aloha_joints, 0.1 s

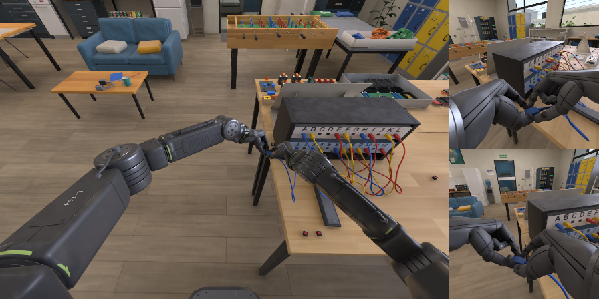R joints 21 43 -34 115 17 -59 96, 555 -170 197, 36 58 -73, 84 -54 0, 7, tips 12 26 105, 13 55 105, 6 37 62, -9 33 55, -18 33 50. L joints 68 7 -83 63 89 -36 26, 567 -156 197, -32 -52 -79, -85 52 0, 3, tips 13 -27 104, 13 -48 106, 6 -38 53, -8 -36 47, -18 -35 43. Torso joints 872. Base. Head 0 48. Camera 133 -2 691, 67 0 -75, 0 -100 0
[1.190, 0.121, -1.443, 1.096, 1.554, -0.627, 0.450, 0.04, 0.013, -0.027, 0.104, 0.013, -0.048, 0.106, 0.006, -0.038, 0.053, -0.008, -0.036, 0.047, -0.018, -0.035, 0.043, 0.361, 0.746, -0.597, 2.014, 0.289, -1.026, 1.675, 0.08, 0.012, 0.026, 0.105, 0.013, 0.055, 0.105, 0.006, 0.037, 0.062, -0.009, 0.033, 0.055, -0.018, 0.033, 0.050, 0.872, 0.000, 0.000, 0.000, -0.001, 0.839]

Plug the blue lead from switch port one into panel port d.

[1.190, 0.122, -1.442, 1.096, 1.555, -0.627, 0.451, 0.00, 0.016, -0.045, 0.098, 0.016, -0.031, 0.099, 0.006, -0.038, 0.052, -0.008, -0.036, 0.047, -0.018, -0.035, 0.043, 0.361, 0.744, -0.597, 2.013, 0.288, -1.026, 1.675, 0.00, 0.012, 0.032, 0.104, 0.013, 0.050, 0.105, 0.006, 0.037, 0.062, -0.009, 0.034, 0.055, -0.018, 0.033, 0.049, 0.872, 0.000, 0.000, 0.000, -0.001, 0.839]
